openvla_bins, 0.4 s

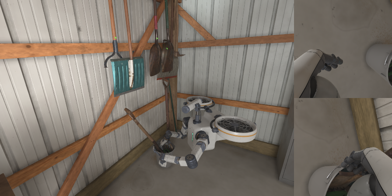R 227 596 1774, 39 78 50, -92 34 19, 75, tips 15 2 124, 21 92 125, 4 92 125, -13 93 122, -27 91 109. L 182 615 1490, 50 6 86, 45 -87 -20, 96, tips 15 12 123, 21 -106 124, 4 -106 125, -13 -107 122, -28 -104 102. Camera 1533, -5 -95 -31

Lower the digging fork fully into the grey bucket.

done
